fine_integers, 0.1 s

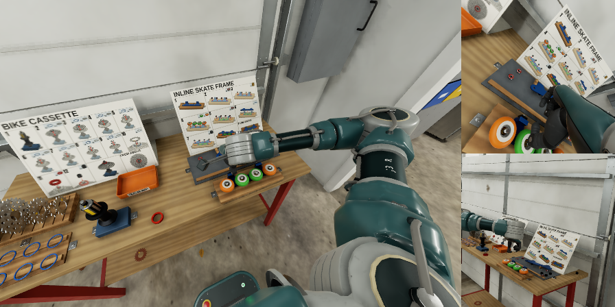R 464 -170 101, 0 -13 -99, 100 -2 0, 21, tips 16 22 106, 17 71 107, 6 44 74, -10 40 66, -21 39 59. Base. Head -23 48. Camera 125 -35 575, 62 -26 -74, -39 -92 0
46377,-17032,10122,21765,21366,-1394,2060,1623,2179,10642,1675,7126,10727,644,4351,7375,-1013,4004,6570,-2137,3866,5935,0,0,0,-3957,8349

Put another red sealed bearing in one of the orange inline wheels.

48662,-15062,10158,20425,22858,-991,1979,1623,2279,10642,1676,6926,10727,645,4393,7344,-1019,3973,6526,-2110,3866,5936,-3,4,1,-3935,8347
